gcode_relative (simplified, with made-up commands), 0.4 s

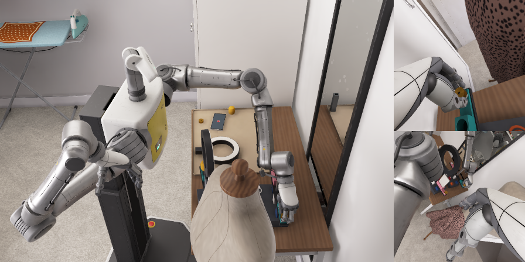R 129 -428 570, -3 -22 -97, 76 63 -17, 104, tips 9 -10 133, 25 112 135, 7 113 135, -11 113 131. L 658 -119 154, -2 -1 -100, -43 90 0, 23, tips 15 -30 135, 25 -68 135, 7 -72 136, -11 -47 60. Base. Camera 588 -1190 1515, -19 73 -65, 98 22 -4

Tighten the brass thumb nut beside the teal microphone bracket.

T1 G91 G1 X0.2 Y0.7 Z0.2
T2 G91 G1 X0.6 Y-0.6 Z-0.7 A0.7 B0.3 C30.8 S28.7
T2 M100 (thumb) -0.7 4.9 0.0
T2 M100 (index) 0.2 -3.9 0.2
T2 M100 (middle) 0.0 -4.5 -0.6
